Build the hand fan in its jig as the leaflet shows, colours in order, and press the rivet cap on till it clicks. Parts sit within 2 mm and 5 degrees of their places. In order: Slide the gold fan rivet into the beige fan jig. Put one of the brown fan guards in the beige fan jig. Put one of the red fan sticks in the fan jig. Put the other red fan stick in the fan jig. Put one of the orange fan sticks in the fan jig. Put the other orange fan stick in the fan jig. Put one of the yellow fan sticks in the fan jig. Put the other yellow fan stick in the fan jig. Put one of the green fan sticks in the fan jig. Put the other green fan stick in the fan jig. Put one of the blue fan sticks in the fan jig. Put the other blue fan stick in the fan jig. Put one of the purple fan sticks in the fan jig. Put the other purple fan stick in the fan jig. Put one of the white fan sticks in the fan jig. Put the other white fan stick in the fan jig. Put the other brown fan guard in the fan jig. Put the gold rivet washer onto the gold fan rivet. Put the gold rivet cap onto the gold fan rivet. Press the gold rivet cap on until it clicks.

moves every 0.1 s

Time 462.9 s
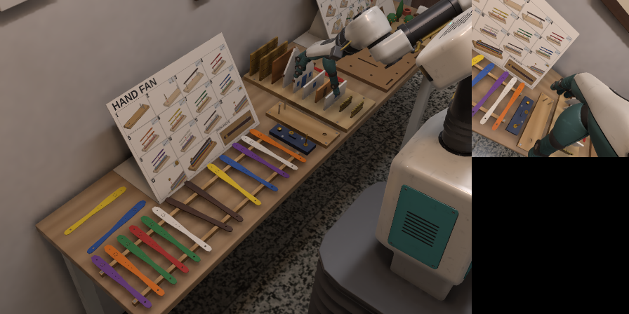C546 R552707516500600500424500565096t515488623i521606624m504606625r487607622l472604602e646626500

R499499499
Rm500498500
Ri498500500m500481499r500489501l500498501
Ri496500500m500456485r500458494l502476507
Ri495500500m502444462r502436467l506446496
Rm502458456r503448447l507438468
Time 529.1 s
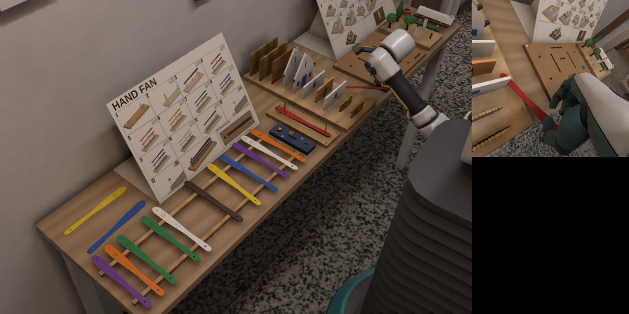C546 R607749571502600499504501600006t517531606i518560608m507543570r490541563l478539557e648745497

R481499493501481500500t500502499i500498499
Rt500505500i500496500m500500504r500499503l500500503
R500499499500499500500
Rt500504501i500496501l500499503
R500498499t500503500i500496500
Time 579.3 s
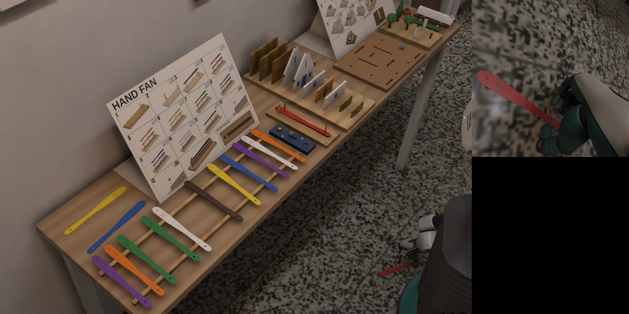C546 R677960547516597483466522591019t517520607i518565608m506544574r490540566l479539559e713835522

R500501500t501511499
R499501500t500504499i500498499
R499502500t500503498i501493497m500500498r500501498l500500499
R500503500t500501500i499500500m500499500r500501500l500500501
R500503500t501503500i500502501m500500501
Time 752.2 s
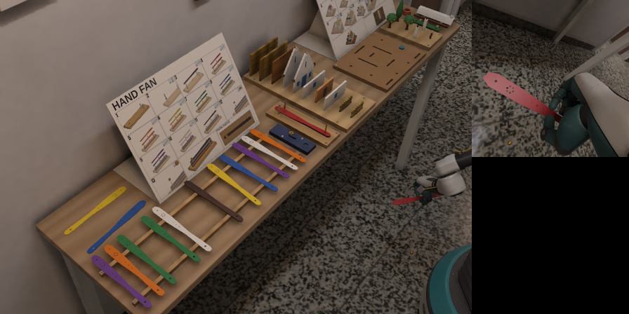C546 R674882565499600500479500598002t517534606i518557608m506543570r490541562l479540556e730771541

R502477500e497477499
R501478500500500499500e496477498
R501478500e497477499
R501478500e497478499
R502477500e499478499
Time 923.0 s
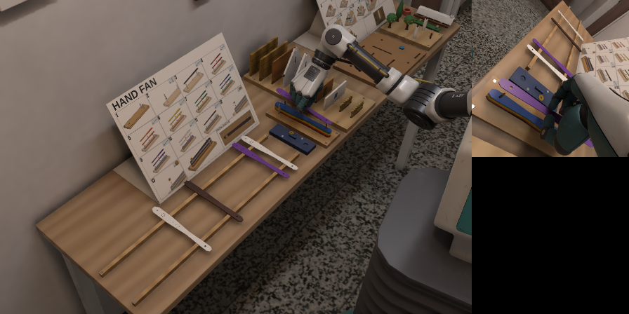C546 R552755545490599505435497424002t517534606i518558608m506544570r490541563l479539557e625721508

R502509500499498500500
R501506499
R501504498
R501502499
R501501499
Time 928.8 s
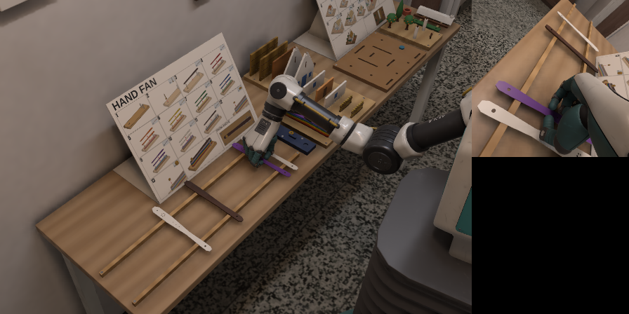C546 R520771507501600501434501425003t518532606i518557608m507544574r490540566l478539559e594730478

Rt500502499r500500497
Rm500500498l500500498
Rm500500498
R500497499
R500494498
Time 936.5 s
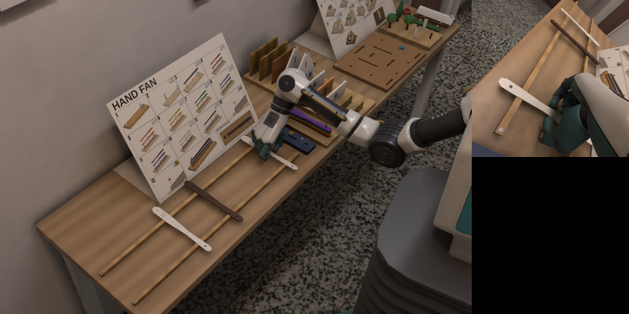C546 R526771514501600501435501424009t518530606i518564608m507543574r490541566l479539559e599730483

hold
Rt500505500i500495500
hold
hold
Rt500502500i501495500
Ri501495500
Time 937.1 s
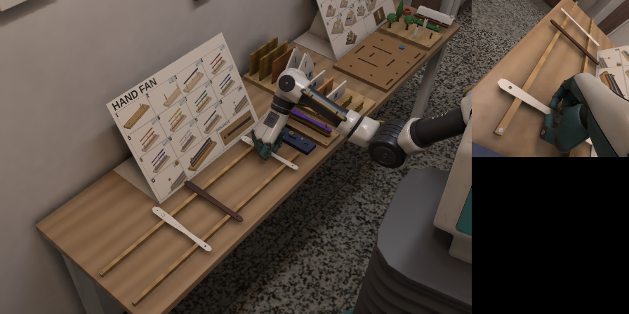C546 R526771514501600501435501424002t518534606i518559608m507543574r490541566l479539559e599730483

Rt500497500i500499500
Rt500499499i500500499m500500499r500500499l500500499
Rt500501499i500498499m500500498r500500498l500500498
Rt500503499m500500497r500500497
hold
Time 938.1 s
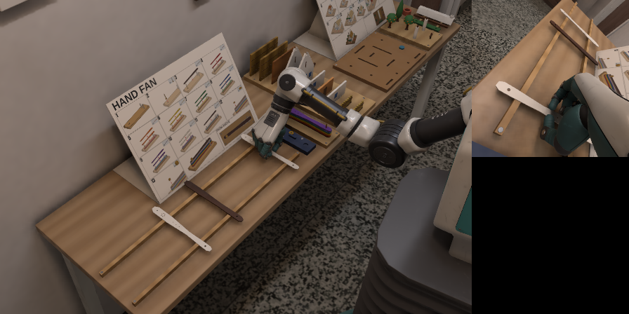C546 R526770514501600501435501424002t517534606i518557608m507544570r490541563l478540557e599730483

R505483502
R511480509501501501500
R518479519501501502500
R524478528501500502500
R528477534501500502500
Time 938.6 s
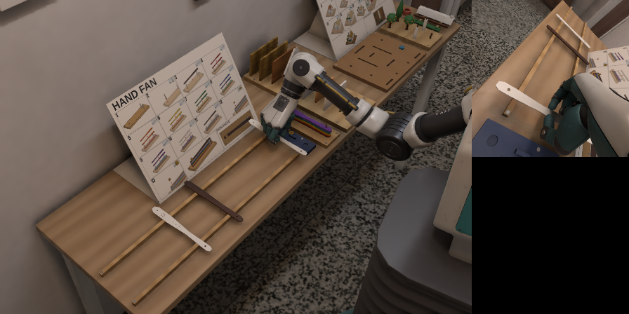C546 R533760522498600502434501425002t517534606i518557608m507544570r490541563l478540557e606729491

R530477536501500502500
R531481537501500502500
R529487534501500502500
R526494530501501503500
R520498523501501503500
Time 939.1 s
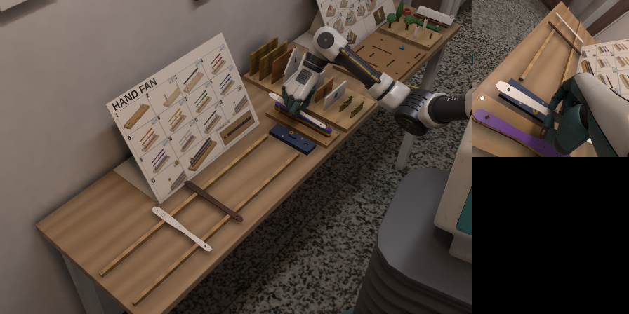C546 R548753540494600504434499425002t517534606i518557608m507544570r490541563l478540557e620723506

R515499516502500502500
R509498509
hold
hold
hold
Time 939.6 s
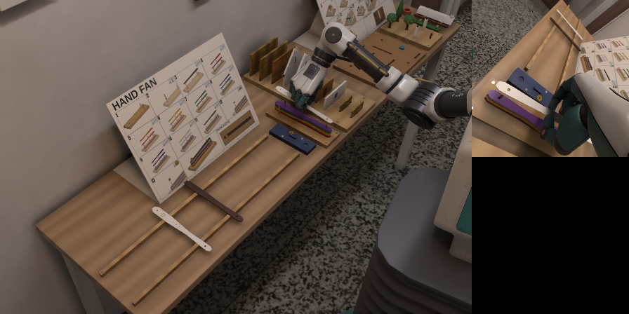C546 R552753545492600506434499425002t517534606i518557608m507544570r490541563l478540557e624721509

R501504500499501499500
R502509500499501498500
R502511500499500497500
R501509500499500498500
R501506499
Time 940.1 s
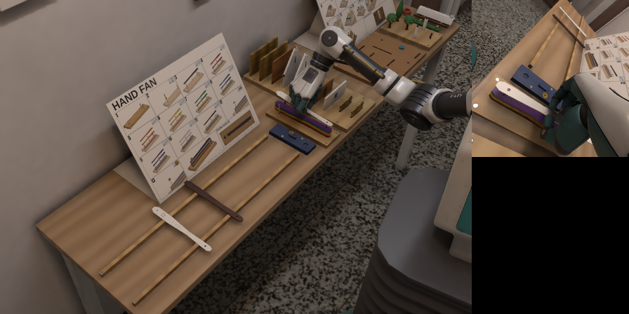C546 R553758546495600504433500426002t517534606i518557608m507544570r490541563l478540557e622721508

R501504498
R501502498
R500501499
hold
R499500500
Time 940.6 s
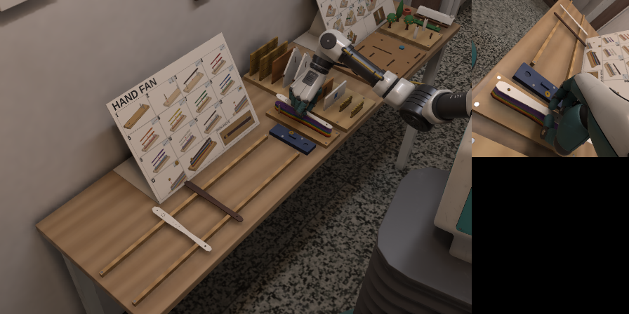C546 R553760546495600504433499426002t517534606i518557608m507544570r490541563l478540557e622722507

R499501500499500499500
R500502499499500498500
R501500498499500498500
R501499498
hold
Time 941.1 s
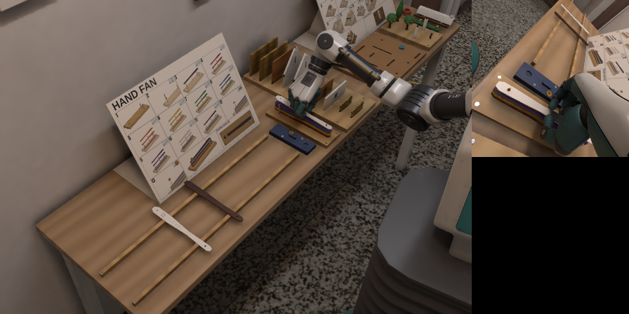C546 R553761546498600502433500426002t517534606i518557608m507544570r490541563l478540557e620721507

hold
R500501499499500499500
R500503499498500497500
R500504499497500497500
R500503499497500497500
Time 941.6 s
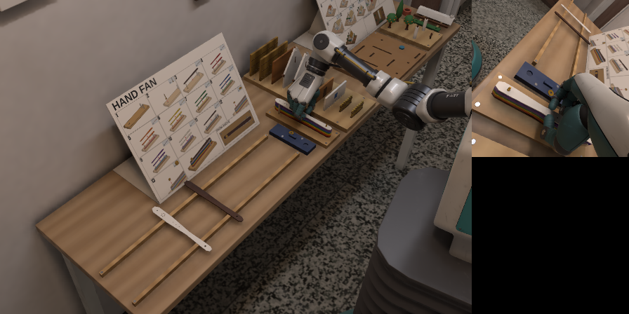C546 R553763546501600498433499426002t517534606i518557608m507544570r490541563l478540557e617721507

R501501499498500498500
hold
hold
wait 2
Rt500501500i500499499
Rt500500499i500499500
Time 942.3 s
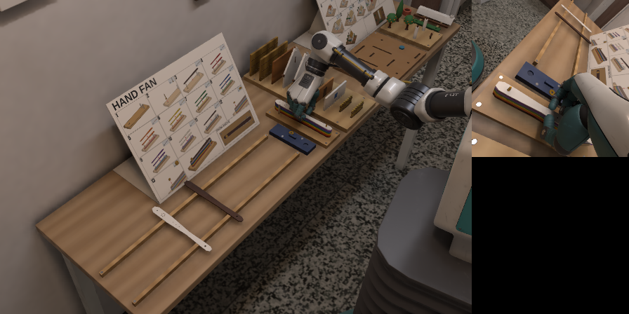C546 R553763546502600497433499426002t517534606i518557608m507544570r490541563l478540557e616720507

R500497498t500498500i500502500
R501496498t500495500i499505500
R501495499t500495500i499506500
R501493499t500498500i499506500m500500502r500500501l500500501
R500490499i500503500r500500502
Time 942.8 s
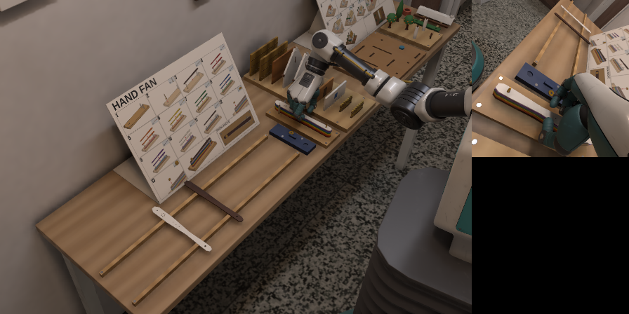C546 R553762546502600497433499426010t517529606i518563608m507544570r490541563l478540557e616720507

R500489498m500500503l501499502
R500486499r500500502l501499502
R501484499m499500502r500500502
R500488498
hold
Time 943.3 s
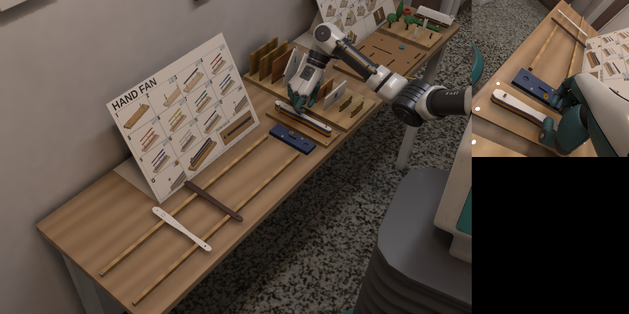C546 R553756546502600497433499426010t517529606i518564608m506543574r490540566l479539559e617719509

R500498498
R501498499
hold
B500500506
B500500515
B500500527
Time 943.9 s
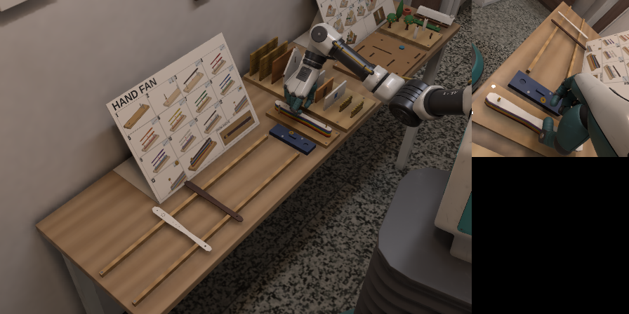C546 R549756544502600497435499424010t517529606i518564608m506543574r490540566l479539559e615719509

B500500537
B500500548
B500500556
B500500564
B499500570
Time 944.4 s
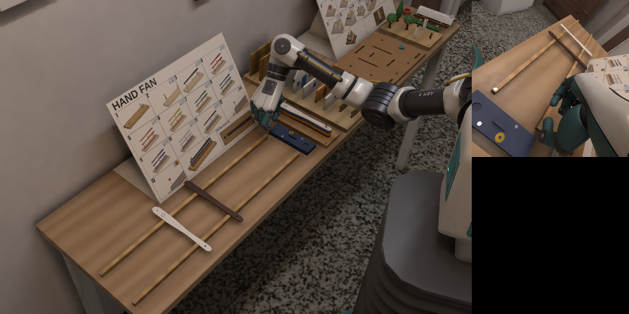C546 R523756527503600498452499412010t517529606i518564608m506543574r490540566l479539559e596719506

B499500576
B500500578
B500499581
B500499580
B500500579
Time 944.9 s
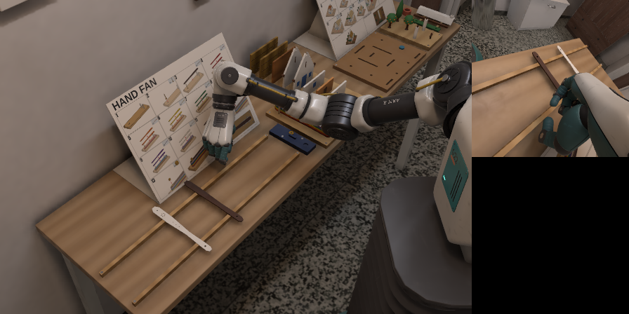C546 R492756494503600499479499402010t517529606i518564608m506543574r490540566l479539559e569719495

B500500575
B499500571
B499500566
B500500559
B500500549
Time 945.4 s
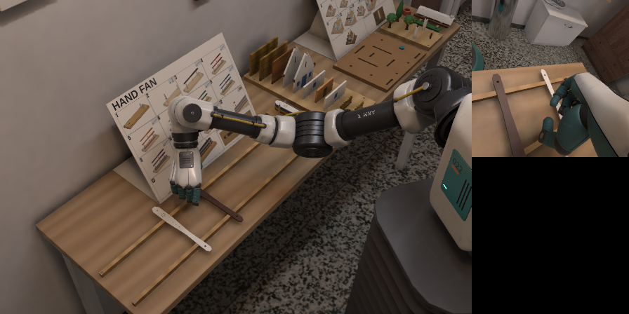C546 R475756460504600500504499400010t517529606i518564608m506543574r490540566l479539559e548719479

B500500540
B500500530
B500500519
hold
hold
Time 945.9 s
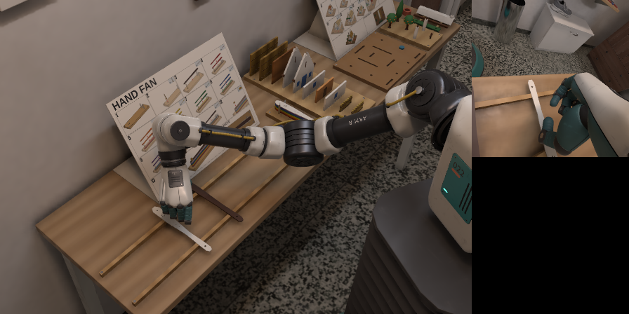C546 R471756448504600500512499401010t517529606i518564608m506543574r490540566l479539559e541719472

hold
hold
hold
hold
R500502499500511501500
R499507498501523501500
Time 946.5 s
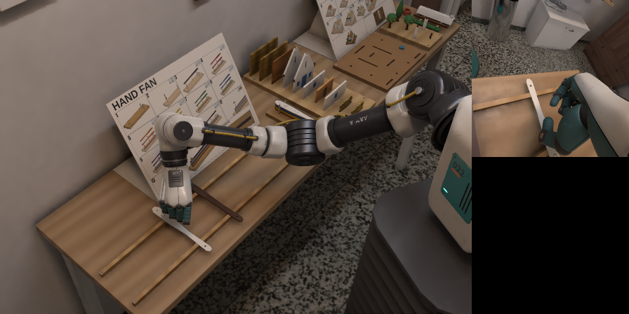C546 R471757449503600500501500400010t517529606i518564608m506543574r490540566l479539559e543719473

R499512498501529501500
R497515497500529502500
R496518496500528502500
R496518495501528501500
R497514496501528501500
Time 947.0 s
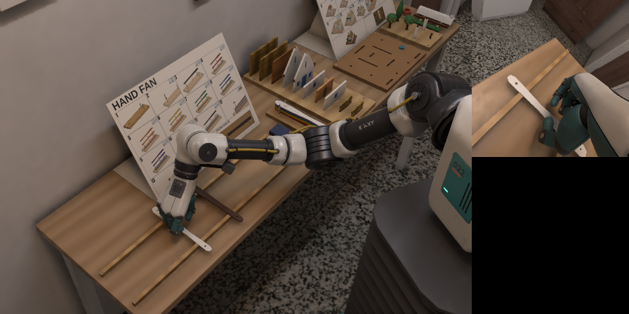C546 R468767447502600500451501413010t517529606i518564608m506543574r490540566l479539559e554728477

R498509498501526501500
R500504499501517501500
hold
hold
R501498499500500500500
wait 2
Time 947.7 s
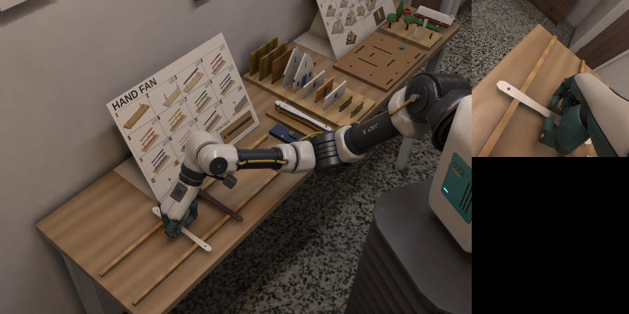C546 R468768447501600501435501424010t517529606i518564608m506543574r490540566l479539559e559732476

R501503499
R502507499
R502506499
hold
hold
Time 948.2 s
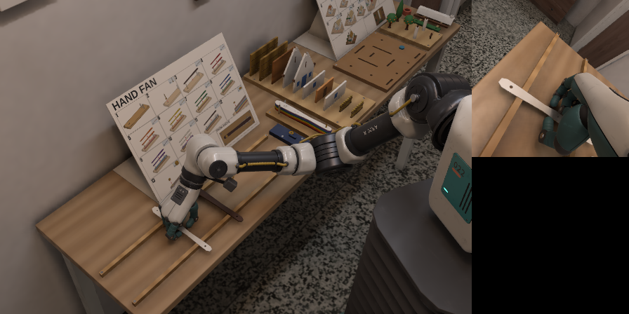C546 R468771447501600501435501424010t517529606i518564608m506543574r490540566l479539559e560732475

hold
Rt500505500i500494499
hold
hold
Rt500502500i501495500
Ri501495500
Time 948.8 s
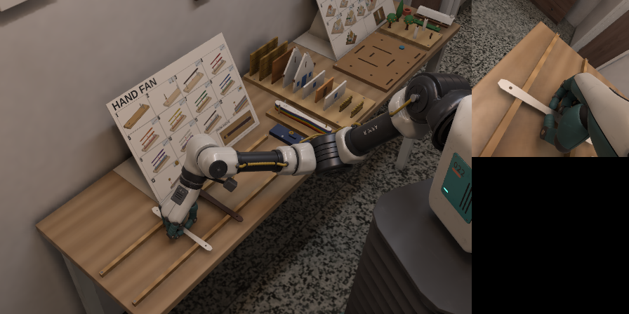C546 R468771447501600501435501424002t517534606i518558608m506543574r490540566l479539559e560732475

Rt500498500i500499500
Rt500499499i500500499m500500499r500500499l500500499
Rm500500498r500500498l500500498
Rt500502499i500497499m500500497r500500497
Rl500501498
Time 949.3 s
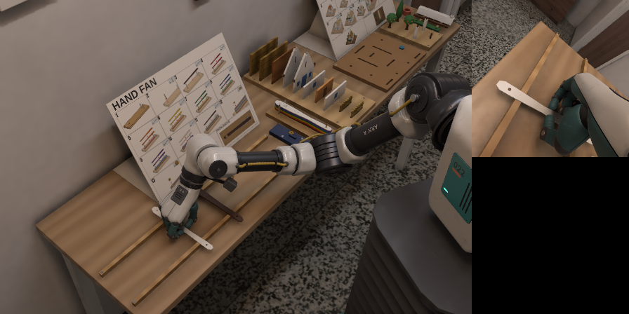C546 R468771447501600501435501424002t517533606i518557608m506543571r490540564l478539557e560732475

hold
Rm500500499r500501499
R501496500
R501493500
R501487499
R501482499
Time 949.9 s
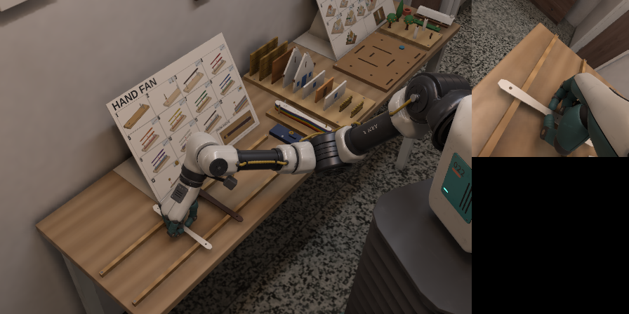C546 R468769447501600501435501424002t518534606i518558608m506543570r490541562l478540556e560732476

R500480500500495501500
R501481502501485502500
R500477504501477503500
R500471506501474503500
R500463508501474503500
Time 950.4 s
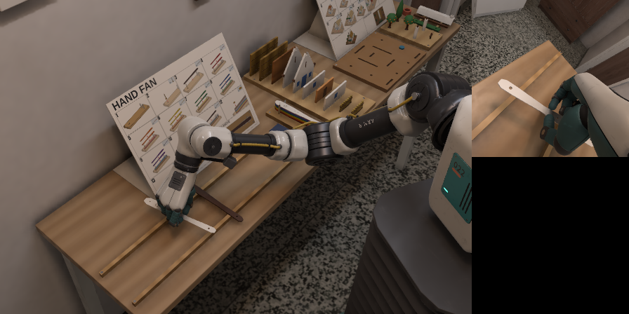C546 R467758448497600502458500409002t518534606i518558608m506543570r490541562l478540556e554726480

R500455510500474503500
R500455510500474503500
R500462508500474503500
R500475505499480502500
R501488502499490501500
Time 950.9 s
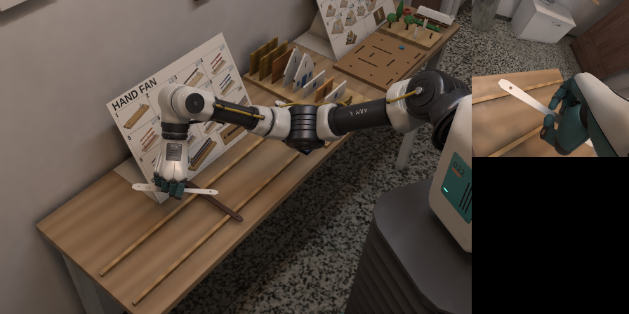C546 R467739453491600499502499400002t518534606i518558608m506543570r490541562l478540556e543714482

hold
hold
hold
B500500497
B499500490
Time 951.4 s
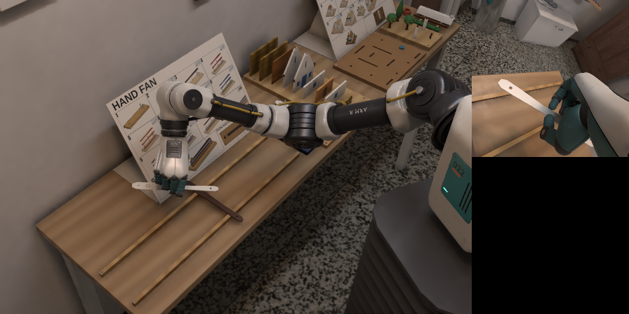C546 R467739454491600498504499400002t518534606i518558608m506543570r490541562l478540556e542714482

R501498499 B498500478
B497500466
B496501455
B494501445
B494501437
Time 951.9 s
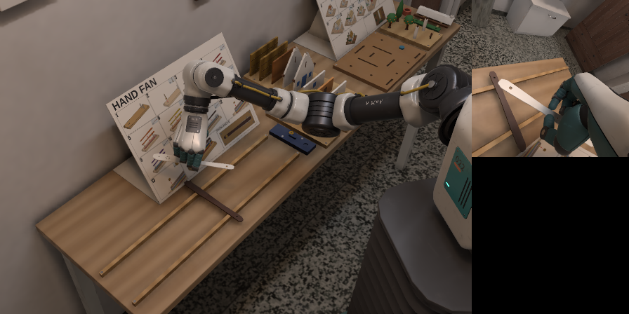C546 R478739478491600500488499401002t518534606i518558608m506543570r490541562l478540556e555714492

B493500431
B493501425
B493501423
B493501419
B492501420
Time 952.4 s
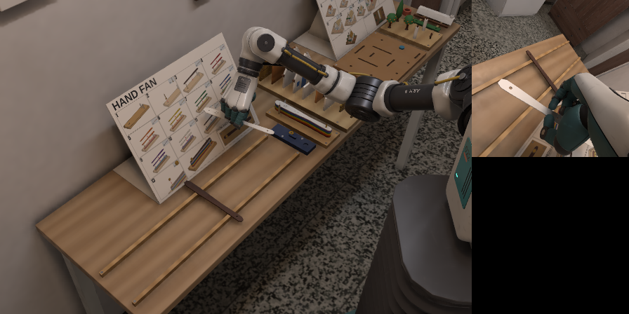C546 R508739515491600502460499408002t518534606i518558608m506543570r490541562l478540556e585714507

B493501424
B493501427
B494501432
B494501440
B495500450
